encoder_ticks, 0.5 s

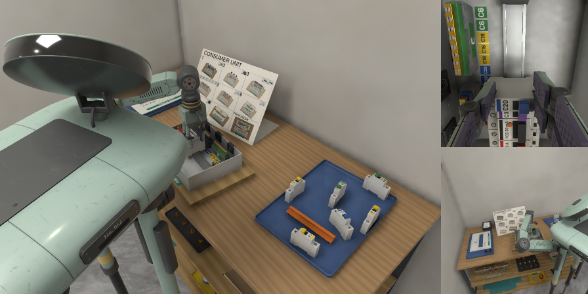R joints -80 106 65 126 62 100 65, 557 74 114, 0 0 -100, -89 45 0, 44. Torso joints 571. Base. Camera -183 -508 829, 65 42 -63, 51 -86 -4
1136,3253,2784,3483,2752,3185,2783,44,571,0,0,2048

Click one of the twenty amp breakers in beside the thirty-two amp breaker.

1135,3230,2824,3504,2792,3163,2782,35,571,0,0,2048
